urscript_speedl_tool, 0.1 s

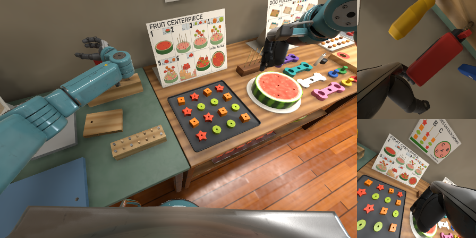R 246 264 358, 0 100 0, 2 0 100, 0, tips 21 44 80, 18 46 124, 6 44 75. L -374 318 543, -100 0 8, -8 0 -100, 58, tips 15 -10 124, 22 -83 125, 4 -83 125. Base. Camera 1366, 0 83 56, 100 0 0

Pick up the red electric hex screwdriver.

speedl(in_tool([0.000, 0.000, 0.000, 0.00, 0.00, 0.00]), a=5) # right
rq_move(255) # right
set_thumb([0.000, 0.000, 0.000]) # right
set_index([0.000, 0.000, 0.000]) # right
set_middle([0.000, 0.000, 0.000]) # right
speedl(in_tool([0.028, 0.000, 0.001, 0.00, 0.00, 0.00]), a=5) # left
rq_move(101) # left
set_thumb([0.000, 0.000, 0.000]) # left
set_index([0.000, 0.000, 0.000]) # left
set_middle([0.000, 0.000, 0.000]) # left
set_base([0.000, 0.000, 0.00])
